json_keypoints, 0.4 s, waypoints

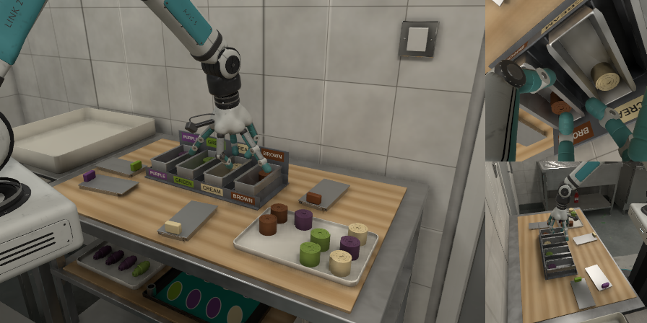R 625 38 109, 19 4 -98, 96 21 20, 46, tips 0 -31 146, 112 -36 129, 18 25 146, -18 25 147, -113 -37 129. Base. Camera -31 -641 492, 65 65 -39, 70 -71 -2
{"arm": {"points": [601.4, 33.1, 227.0, 593.0, 31.2, 102.9, 656.2, 45.1, 115.9], "thumb": [0.0, -31.2, 146.5], "index": [112.1, -36.4, 129.4], "middle": [18.3, 25.0, 146.3], "ring": [-18.0, 25.0, 146.9], "little": [-113.1, -37.0, 128.9]}, "base": [0.0, 0.0, 0.000]}

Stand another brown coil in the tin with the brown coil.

{"arm": {"points": [549.3, -112.5, 228.3, 521.9, -117.7, 107.0, 586.4, -103.9, 109.8], "thumb": [0.0, -30.9, 146.4], "index": [111.6, -36.4, 129.8], "middle": [18.6, 25.2, 146.3], "ring": [-18.0, 25.3, 146.9], "little": [-113.6, -37.3, 128.3]}, "base": [0.0, 0.1, 0.001]}
